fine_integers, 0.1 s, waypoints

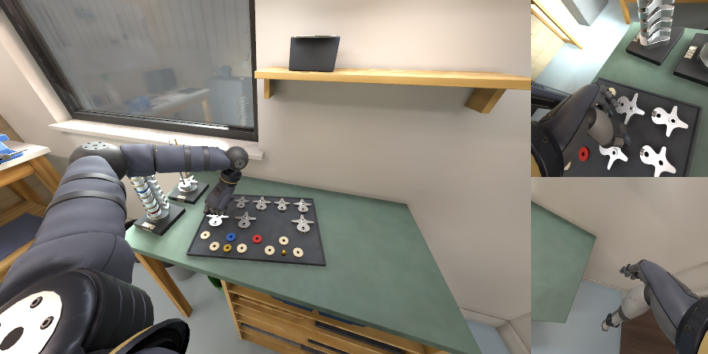R 515 -359 279, 0 0 -100, 100 0 0, 96, tips 15 -12 123, 21 106 124, 4 106 125, -13 107 122, -28 104 102. L 441 418 72, 27 10 -96, 93 -27 23, 21, tips 16 -21 106, 17 -70 106, 6 -43 73, -10 -40 65, -21 -39 58. Base. Head 30 36. Camera 125 45 554, 70 41 -59, 51 -86 0
51474,-35877,27909,22214,22212,-12,9600,1494,-1204,12306,2112,10564,12424,395,10632,12533,-1255,10667,12163,-2815,10435,10223,44144,41836,7227,23991,18458,4245,2088,1613,-2087,10594,1702,-7020,10636,629,-4329,7255,-974,-4030,6463,-2118,-3912,5818,0,0,0,5307,6336

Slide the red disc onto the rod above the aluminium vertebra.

51583,-35980,27896,22220,22222,-3,9600,1492,-1201,12307,2112,10562,12425,393,10631,12533,-1256,10666,12164,-2816,10434,10224,44272,38434,6339,23732,20501,3986,2375,1640,-1932,10625,1613,-7329,10749,627,-4345,7447,-1022,-4031,6624,-2140,-3881,6000,-2,0,6,5158,6305
